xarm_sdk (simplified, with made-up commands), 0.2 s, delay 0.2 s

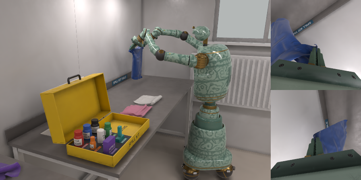R 726 -112 393, 73 0 -68, -68 1 -73, 3. L 727 173 392, 73 0 -69, 47 73 50, 2. Base. Camera -260 2138 667, 41 -86 -30, -90 -43 -1
right.set_servo_cartesian([725.7, -112.2, 392.9, -133.0, 0.4, -90.5])
right.set_gripper_position(26)
left.set_servo_cartesian([727.1, 173.4, 392.5, 144.2, 32.1, 126.5])
left.set_gripper_position(15)
base.move(0.0, 0.0, 0.0)

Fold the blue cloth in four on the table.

right.set_servo_cartesian([725.7, -112.2, 393.0, -132.9, 0.4, -90.5])
right.set_gripper_position(6)
left.set_servo_cartesian([727.0, 177.8, 393.3, 155.3, 40.1, 145.3])
left.set_gripper_position(0)
base.move(0.0, -0.2, 0.0)
